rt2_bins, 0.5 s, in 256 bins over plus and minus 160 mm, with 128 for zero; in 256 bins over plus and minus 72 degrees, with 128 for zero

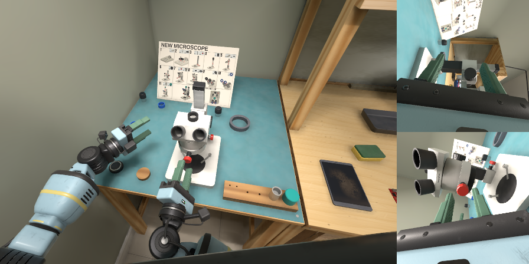R 442 3 156, 96 -28 1, -12 -45 -89, 36. L 639 137 155, 67 -74 -1, -14 -14 98, 71. Base. Head -6 47. Camera 134 -8 647, 68 -7 -73, -10 -99 0

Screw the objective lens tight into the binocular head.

0 124 129 128 127 128 128 171 110 139 122 154 105 131 90 128 128 128 128 128
